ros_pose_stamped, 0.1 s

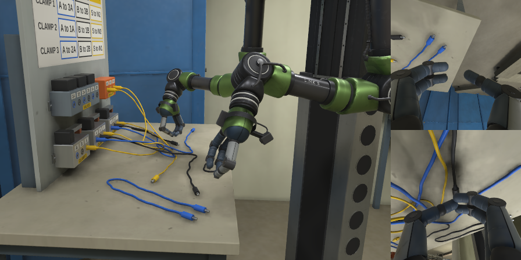R 269 -456 34, -8 19 -98, -93 -36 0, 0, tips 0 -5 129, 12 4 130, -12 4 130. L 430 188 133, 37 -13 -92, 34 94 0, 26, tips 0 22 129, 12 -21 131, -12 -21 130. Base. Camera 764 797 405, -41 -88 -25, -91 43 1
right_pose: {position: {x: 0.2690, y: -0.4557, z: 0.0344}, orientation: {x: -0.822, y: 0.561, z: 0.085, w: 0.056}}
right_gripper: {position: 0.0000}
right_thumb: {thumb_x: 0.0000, thumb_y: -0.0053, thumb_z: 0.1286}
right_index: {index_x: 0.0115, index_y: 0.0041, index_z: 0.1303}
right_middle: {middle_x: -0.0115, middle_y: 0.0044, middle_z: 0.1305}
left_pose: {position: {x: 0.4297, y: 0.1882, z: 0.1327}, orientation: {x: 0.170, y: 0.965, z: -0.034, w: 0.197}}
left_gripper: {position: 0.0261}
left_thumb: {thumb_x: 0.0000, thumb_y: 0.0223, thumb_z: 0.1294}
left_index: {index_x: 0.0115, index_y: -0.0207, index_z: 0.1307}
left_middle: {middle_x: -0.0115, middle_y: -0.0211, middle_z: 0.1302}
base: {forward: 0.0000, left: 0.0000, turn_left: 0.000}

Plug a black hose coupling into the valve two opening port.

right_pose: {position: {x: 0.2692, y: -0.4553, z: 0.0327}, orientation: {x: -0.822, y: 0.561, z: 0.084, w: 0.055}}
right_gripper: {position: 0.0198}
right_thumb: {thumb_x: 0.0000, thumb_y: -0.0213, thumb_z: 0.1296}
right_index: {index_x: 0.0115, index_y: 0.0201, index_z: 0.1303}
right_middle: {middle_x: -0.0115, middle_y: 0.0204, middle_z: 0.1305}
left_pose: {position: {x: 0.4298, y: 0.1881, z: 0.1327}, orientation: {x: 0.170, y: 0.965, z: -0.034, w: 0.196}}
left_thumb: {thumb_x: 0.0000, thumb_y: 0.0223, thumb_z: 0.1293}
left_index: {index_x: 0.0115, index_y: -0.0208, index_z: 0.1306}
left_middle: {middle_x: -0.0115, middle_y: -0.0212, middle_z: 0.1302}
